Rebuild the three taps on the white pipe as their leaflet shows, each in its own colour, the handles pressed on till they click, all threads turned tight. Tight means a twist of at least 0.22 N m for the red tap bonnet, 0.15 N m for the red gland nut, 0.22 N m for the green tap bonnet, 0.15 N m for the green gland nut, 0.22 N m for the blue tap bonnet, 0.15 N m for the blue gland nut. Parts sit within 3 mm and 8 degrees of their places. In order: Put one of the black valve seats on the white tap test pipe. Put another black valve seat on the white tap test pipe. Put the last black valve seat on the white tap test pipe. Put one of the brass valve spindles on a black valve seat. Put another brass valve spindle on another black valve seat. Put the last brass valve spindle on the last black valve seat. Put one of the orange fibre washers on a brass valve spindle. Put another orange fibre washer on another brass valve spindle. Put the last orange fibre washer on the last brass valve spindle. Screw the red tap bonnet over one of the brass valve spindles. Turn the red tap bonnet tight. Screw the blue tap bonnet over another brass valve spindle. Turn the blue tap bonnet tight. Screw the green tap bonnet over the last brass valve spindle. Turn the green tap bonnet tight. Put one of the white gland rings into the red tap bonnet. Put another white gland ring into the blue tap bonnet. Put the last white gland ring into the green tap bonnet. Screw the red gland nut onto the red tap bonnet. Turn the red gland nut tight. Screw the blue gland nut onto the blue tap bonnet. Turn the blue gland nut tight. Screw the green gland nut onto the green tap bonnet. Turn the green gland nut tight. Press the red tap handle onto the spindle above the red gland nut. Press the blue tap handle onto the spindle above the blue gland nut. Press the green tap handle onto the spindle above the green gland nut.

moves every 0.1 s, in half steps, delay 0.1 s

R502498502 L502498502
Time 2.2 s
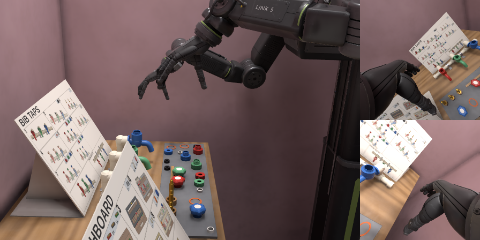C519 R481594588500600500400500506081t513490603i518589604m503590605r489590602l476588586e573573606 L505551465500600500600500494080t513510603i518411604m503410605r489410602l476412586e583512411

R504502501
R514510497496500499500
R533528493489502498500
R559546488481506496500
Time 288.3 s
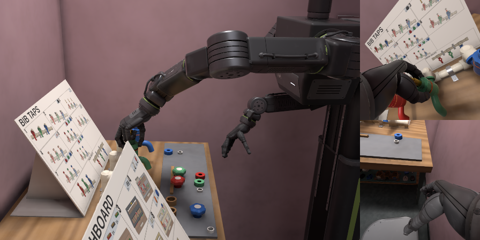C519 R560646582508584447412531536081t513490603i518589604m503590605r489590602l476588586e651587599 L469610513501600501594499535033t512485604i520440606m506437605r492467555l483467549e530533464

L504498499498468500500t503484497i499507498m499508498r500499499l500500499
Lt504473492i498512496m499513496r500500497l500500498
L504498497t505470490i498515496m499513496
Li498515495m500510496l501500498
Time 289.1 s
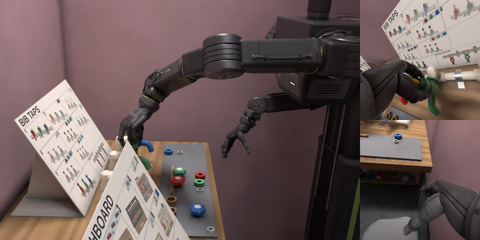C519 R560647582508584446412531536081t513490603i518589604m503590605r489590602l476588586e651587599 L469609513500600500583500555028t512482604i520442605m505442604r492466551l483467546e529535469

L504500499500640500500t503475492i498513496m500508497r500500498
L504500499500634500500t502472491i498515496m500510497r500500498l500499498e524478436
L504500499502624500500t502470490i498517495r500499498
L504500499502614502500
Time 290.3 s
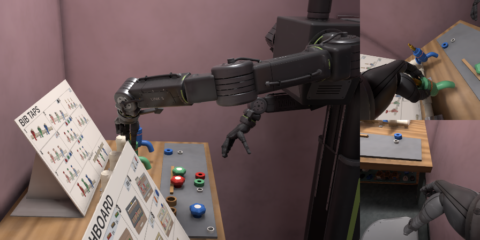C519 R560646582508584447412531536081t513490603i518589604m503590605r489590602l476588586e651587599 L469609513500600497516497401027t516481604i520440606m505442605r491465547l482465543e533548457

L506500501504558499500t498476492i498516495m500510496
Lt499490498i499507499m500504499
L504500499500506500500t501500500i500499500m501500500r500501500
L502500498500470500500t501501500i500498500m500499500r500501500e509492451
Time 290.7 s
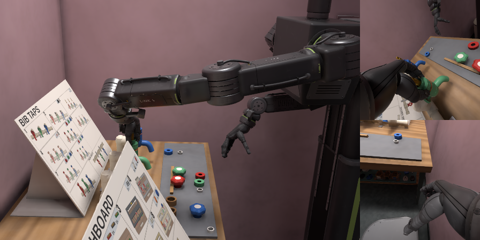C519 R560647582508584447412531536081t513490603i518589604m503590605r489590602l476588586e651587599 L469610513500600500474500403028t514482604i520441606m504441605r491464547l482465543e530551472

L502500498498430500500t501501500i500498500m500498500
L504500497500396500500t501501500i500498500m500498500
L504498499502374500500t501503500i500497500m500497500e533454381
L505496503504370501500i499497500m500497500
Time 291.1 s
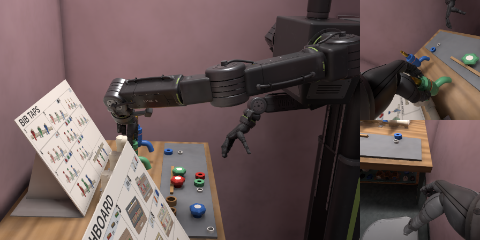C519 R560647582508584446412531536081t513490603i518589604m503590605r489590602l476588586e651587599 L468610513500600498503498400033t515484605i520437606m505438605r492465547l482465543e532550461

L505496505505382503500e506400460
L507498505507398503500t499501500i500500499m500501500r500500502l500500502
L507498503504408501500t498499500i500502500m500501500r500501503l500501502e492404522
L506498501504406499500t497499500i500502500r500499504l501502505e495456515
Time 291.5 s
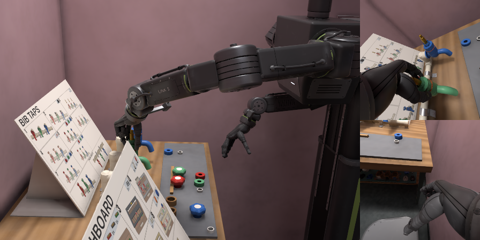C519 R560646582508584447412531536081t513490603i518589604m503590605r489590602l476588586e651586599 L468610513500600497560498420038t516486604i520435606m505436605r492465547l482465543e534536452

L504496499502400500500r500501505l500501503
L500496500503388504500m501500500
L496494499501374504500r500501503l500500501
L496494499501362504500t499496500i500502500r500500502l501501503
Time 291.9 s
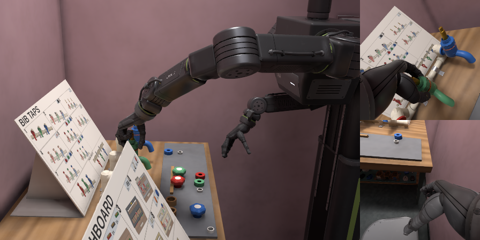C519 R560646582508584447412531536081t513490603i518589604m503590605r489590602l476588586e651587599 L470610513502600499595498468036t513485604i520436606m505436605r492466553l482467547e533531454

L498496500499354504500t500495500m500499500e472528587
L502498500498364502500t500498500m500499500l500500502e472518597
L502498502498404502500t501494499i500503499m500503499
Lt503484497i499508498m500508498r500500498l500499498
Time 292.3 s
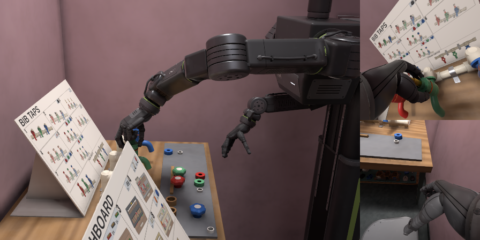C519 R560646582508584447412531536081t513490603i518589604m503590605r489590602l476588586e651587599 L469610513500600501590499543035t511485605i520438606m506436605r492466555l482467550e530535465

Lt504474493i499512497m499513497
L502498500498494498500t505470490i499513496m499512496r500500497
Lt506470489i499514496m499512496l501500498
L502500500t506470490i498514496m500512496r500500498
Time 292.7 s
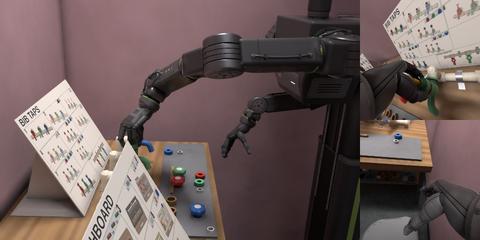C519 R560646582508584447412531536081t513490603i518589604m503590605r489590602l476588586e651586599 L469610513499600500579500562028t509482604i520442605m505441604r492466553l482467548e529535471

Lr500500498l500500498
L500500498500532500500r500500498l500500498
L500502498500578500500r500500498e513480442
L502502498500618500500
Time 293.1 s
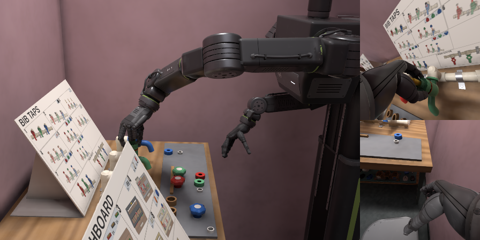C519 R560646582508584447412531536081t513490603i518589604m503590605r489590602l476588586e651586599 L469609513500600500580500560027t509481604i519442605m505441605r492466551l482466546e529535470

L502502500500640498500r500499498l500499498
L502502500500640498500e527486421
L504502499502630500500
L504502499502618500500
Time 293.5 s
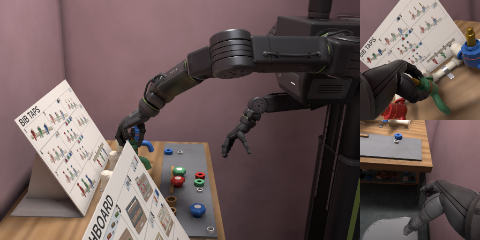C519 R560646582508584447412531536081t513490603i518589604m503590605r489590602l476588586e651587599 L469610513501600499600499495027t511481604i519442605m505441605r492466549l482466544e532532458

L502500500502608502500i499516496r500499499l500499499
L500500500502600502500
L500500500503596504500
L502500500504606501500
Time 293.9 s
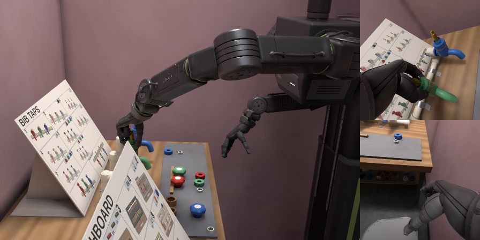C519 R560646582508584447412531536081t513490603i518589604m503590605r489590602l476588586e651587599 L469610513501600498577498437027t511480604i521441605m505441605r492465548l482465543e534532452

L502500500504622499500
L502502500504632499500
L504502499506632499500
L506500501508616498500t502473490i497517494r499499499
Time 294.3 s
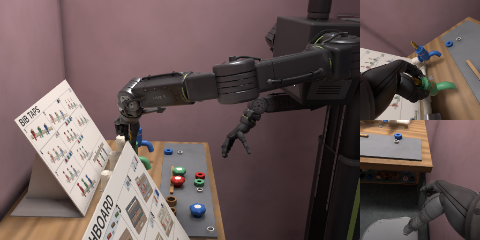C519 R560646582508584447412531536081t513490603i518589604m503590605r489590602l476588586e651587599 L469610513500600497525497403027t513480604i521440606m505441605r492465547l482465543e534547455

L506500501506578499500
Lt500483495i498511497m500508497
L506502499t501497499i500501500m500501499r501501501
L504502499502490500500t501500500i501498501m500499500e501496485
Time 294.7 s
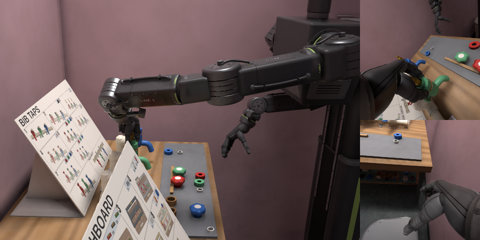C519 R560647582508584447412531536081t513490603i518589604m503590605r489590602l476588586e651587599 L469610513500600499475499403027t512480604i521441605m505441605r491464547l482465543e530551472

L504502497500450500500t501501500m500499500
L504500499500414500500t501501500i500498500m500498500
L504500499502384500500t501502500i500498500m500498500e535466371
L504498501504370501500t502503500i500496500m500497500
